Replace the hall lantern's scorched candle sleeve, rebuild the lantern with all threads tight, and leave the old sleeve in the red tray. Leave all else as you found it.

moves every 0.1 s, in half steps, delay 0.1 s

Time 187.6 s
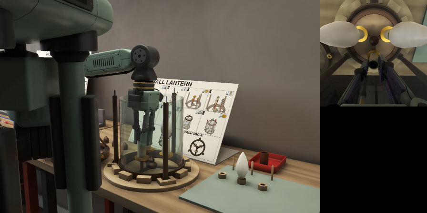C511 R488566461496600495578500437024e407522492

hold
hold
hold
hold
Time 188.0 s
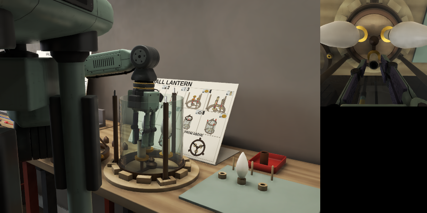C511 R488566461496600495578500437036e407522492

hold
R500482500500500500504
R500460500
R500430500
R500406500
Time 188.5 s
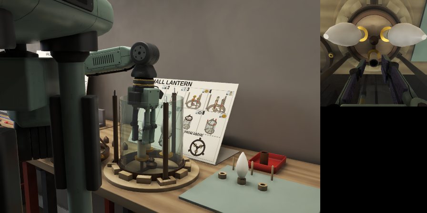C511 R488562461496600495578500437040e407520491

R499392498
R499390498500500500500e516452483
R500386500e520452482
R502392499500498500500e522452481
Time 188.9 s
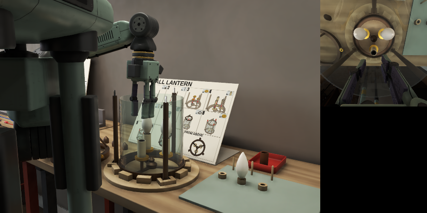C511 R488541461496600495578500437040e409510488

R506420498501488502500
R513448496501472502500
R531478493503444503500e519458478
R547494490506418505500e536470489
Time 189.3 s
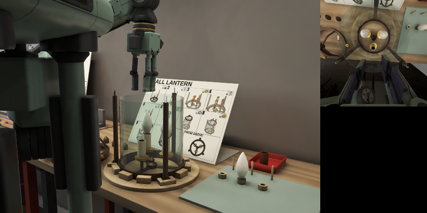C511 R490524461496600495583500445040e412500484

R557502488506402505500e556488505
R561504486505398503500e565502514
R564506485505396503500e569504515
R570510484505398503500e566494506
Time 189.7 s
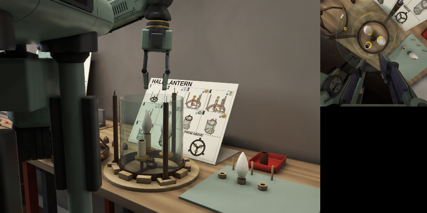C511 R501523458496600496600504507040e422497483

R584514480504400501500e571484494
R595522476504404501500e581490493
R603538476504426499500e592500494
R607558475504456499500e593508496
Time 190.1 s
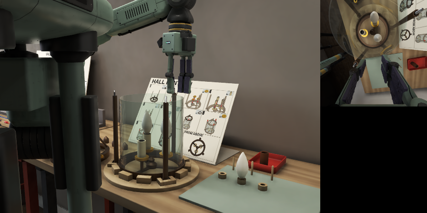C511 R517526454497600496571505570040e438495483

R603574474503480497500e588516495
R597586474e579520493
R593592475503500495500e576518488
R593592475503502495500e574514483
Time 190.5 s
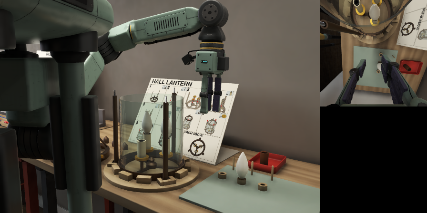C511 R538540449497600498555503584040e457497481

R586586479e567510478
R577582484503500495500e562510476
R555560490e542506481
R531536493e524504489
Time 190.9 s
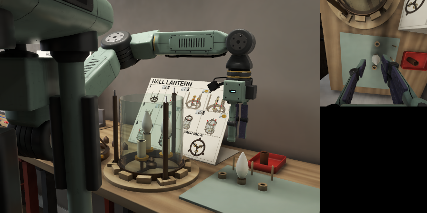C511 R556558444499600500555501584040e472500477

R514516498
R504506501499500498500
hold
hold
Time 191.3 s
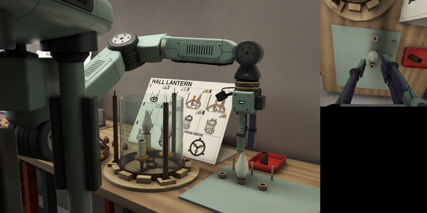C511 R560563443500600500555500584040e476501475

R498522499
R498546499e501502502
R498560499e502500499
R500558500500502500500e505500496
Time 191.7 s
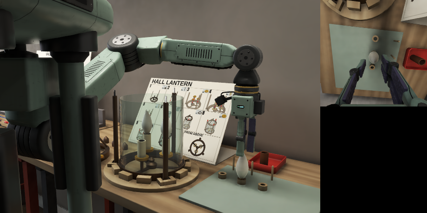C511 R560568443500600500555500584040e476501476

R500548500e506504498
R500536500e504502499
R500518500
hold
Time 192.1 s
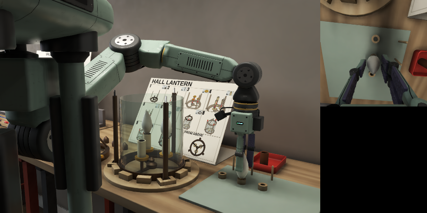C511 R560578443500600500555500583040e477502475

hold
R498500501500500500489
hold
hold
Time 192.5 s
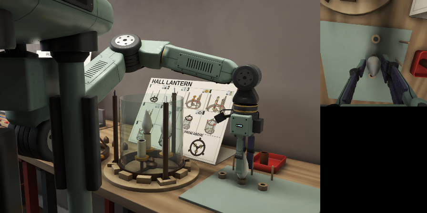C511 R560579443500600500556500583038e477502475

hold
hold
hold
R502500499500500500495
hold
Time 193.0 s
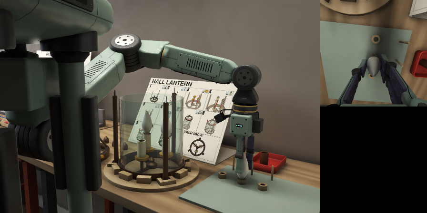C511 R560579443500600500556500583033e477502475

R500500500
hold
hold
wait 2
R500482500
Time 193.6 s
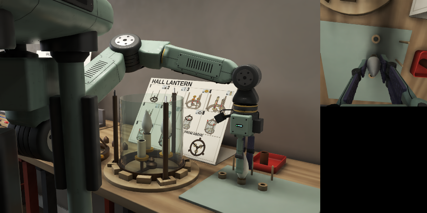C511 R560579443500600500556500583033e477502475

R498464501e494494500
R488452503e483496507
R473446506e470494513
R453428512500502500500e452490520
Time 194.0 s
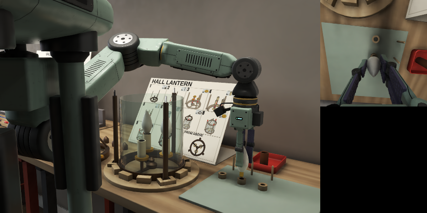C511 R559573443500600500556500583033e475501475

R436408515e438490524
R426396519e434492523
R428398519e439494518
R428394517e443492512
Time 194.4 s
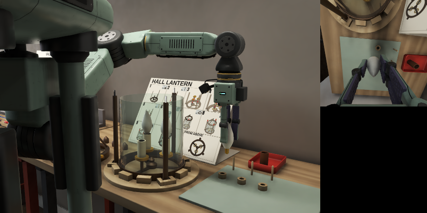C511 R547555446501600500556499583033e463499480

R428394517e447486505
R428390517e452482501
R432396516501502502500e458486500
R426410517501506502500e452490501
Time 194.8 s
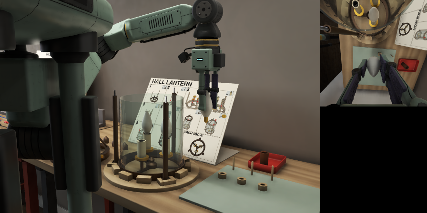C511 R533533450501600500556499583033e451496482

R416432520499510504500e443496504
R399456525499518502500e427510515
R388476529501526502500e417528522
R380492531501536502500e401530517
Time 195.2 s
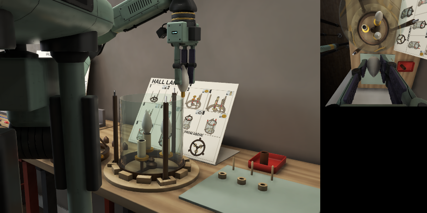C511 R515518454501600500562499578033e438496484

R384500530499542504500e389518499
R407506523499538504500e403508489
R436516515499526502500e431512491
R471544506499514502500
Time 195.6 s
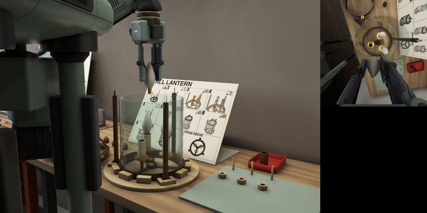C511 R492517460501600501580499560033e417500485

R491576505
R499602502
R500612500e464528504
R500596500e466518497
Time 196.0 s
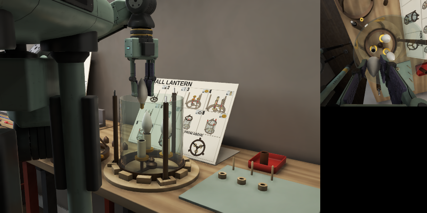C511 R489532461500600500584500555033e410507487

R500572500
R500546500
R500530500
hold
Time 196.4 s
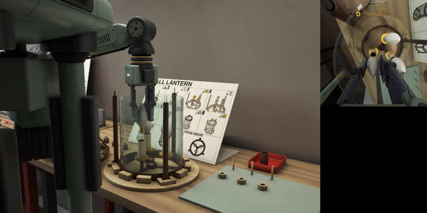C511 R489548461500600500584500555033e405511487

R500504500
hold
hold
R500510500
R500520500
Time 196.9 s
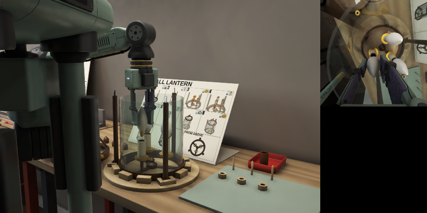C511 R489550461500600500584500555033e405511487

R498522501
R498518501
R500514500
R500510500
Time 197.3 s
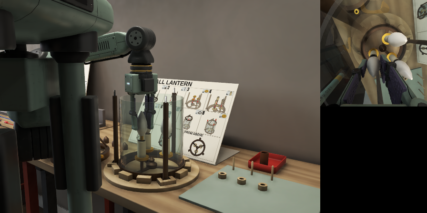C511 R488554461500600500584500555033e404513488

R500506500
hold
hold
R500502500500546500500
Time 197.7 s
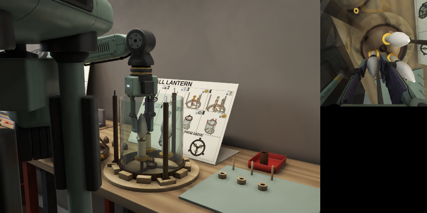C511 R488555461500600500584500555033e404513488

R502502499500594500500e514534521
R502502499500616500500e510522514
R502502499499616498500e504514507
R502502499500618500500e501504502
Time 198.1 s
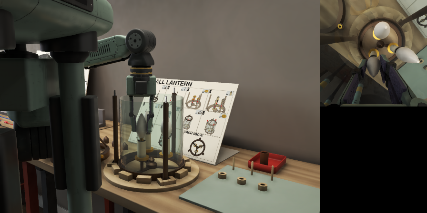C511 R488555461500600500600500495033e406517490

R502502499500618500500e500500500
R502502499500616500500e498498499
R502502499500616500500e498500501
R502502499500618500500e501506504
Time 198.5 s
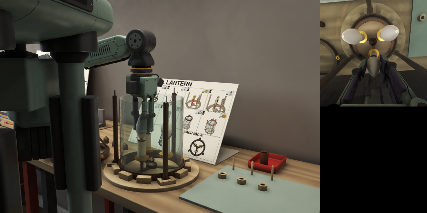C511 R489555461500600500563500423033e407518491

R500502500500618500500e501504502
R500502500500618500500e496500499
R499502498500616500500e498498499
R499502498500616500500e499498498
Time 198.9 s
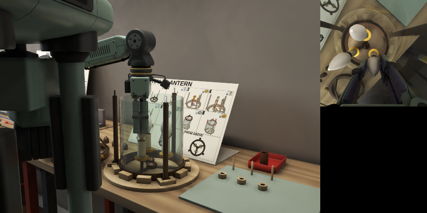C511 R489555461500600500485500401033e407518491

R499502498500618500500e503508503
R500502500500618500500e502502499
R500502500501620502500e500498500
R500502500500618500500e499496498
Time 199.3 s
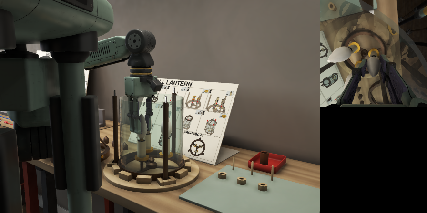C511 R489555461500600500416500445033e407519491

R500502500500616500500e500502500
R500502500500616500500e497496497
R500502500501616502500e500498500
R498502501500618500500e502504501
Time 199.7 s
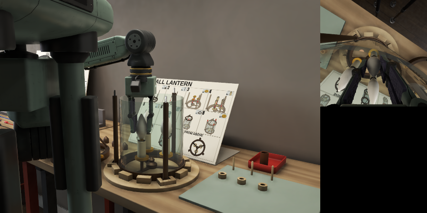C511 R488555461500600500403500526033e406518491

R498502501500616500500e500502500
R500502500501618502500e498494499
R500502500500608500500e506512507
R500502500500570500500
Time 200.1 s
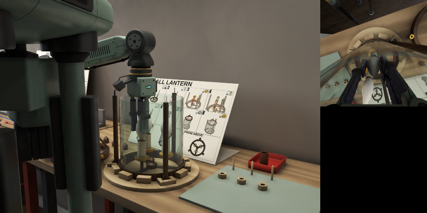C511 R488556461500600500453500588033e406518491

R500502500502530499500
hold
hold
R500502500501500502510
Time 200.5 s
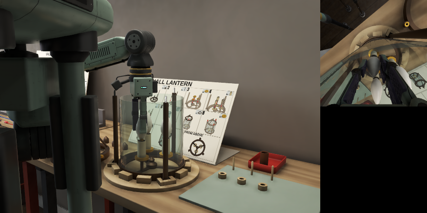C511 R488556461501600500474500597033e407521492

R500502500501500502507
hold
hold
R500498500500492500500
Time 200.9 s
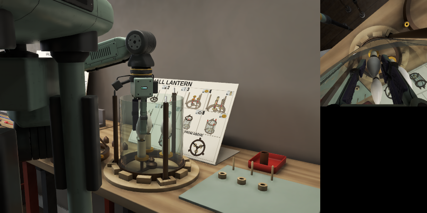C511 R488556461500600500474500597040e408521492

R501498502500452500500
R501500502500410500500e472442467
R500498500502386499500
R500498500501382498500e478454469
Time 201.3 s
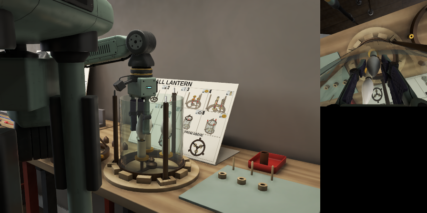C511 R488556461500600500436500577040e405515489

R502498501499386498500e494492493
R502500501499382498500e501504502
R500500500500382500500e499494496
R499500498500382500500e498496499
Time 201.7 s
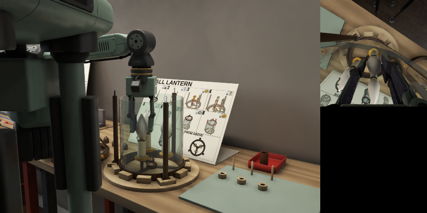C511 R489556461500600500400500505040e403510485

R500500500499382498500e498500501
R501500502499382498500e501504502
R500500500500382500500e501506504
R500500500500384500500e503504503
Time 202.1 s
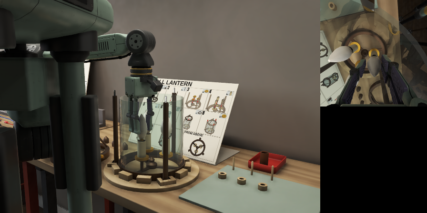C511 R489555461500600500429500429040e402509485

R500500500500382500500e499494496
R500500500500382500500e498498499
R500500500500382500500e500500500
R500500500499382498500e501504502
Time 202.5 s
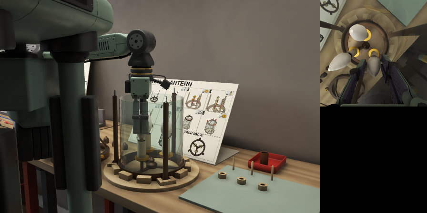C511 R489555461500600500505500400040e403509485

R500500500500382500500e501506504
R499500498500382500500e501504502
R500500500500384500500e499494496
R500500500500382500500e498496499
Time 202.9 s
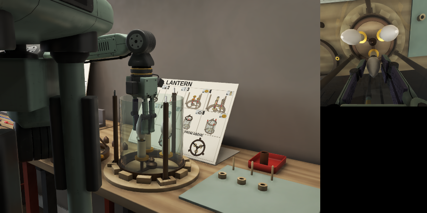C511 R489555461500600500578500437040e403510485

R500500500500384500500e500500500
R499500498500384500500e501504502
R499500498500382500500e501506504
R499500498500392500500e495486491
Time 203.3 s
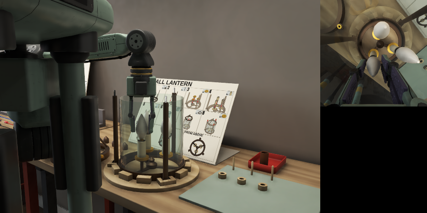C511 R489555461500600500599500516040e403509485

R500500500500432500500
R500500500500472500500
hold
hold
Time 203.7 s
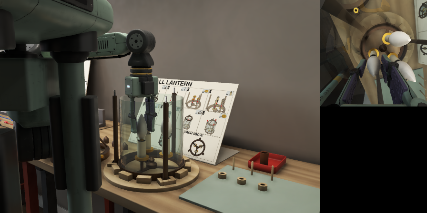C511 R489555461500600500583500555040e402506483

R500500500500502500489
hold
R500500500500500500500
hold
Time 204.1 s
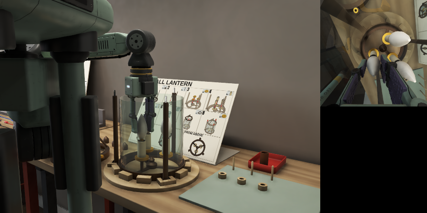C511 R488555461500600500584500554034e402506483

hold
hold
R500500500500508500500
R500500500500546500500e511534524
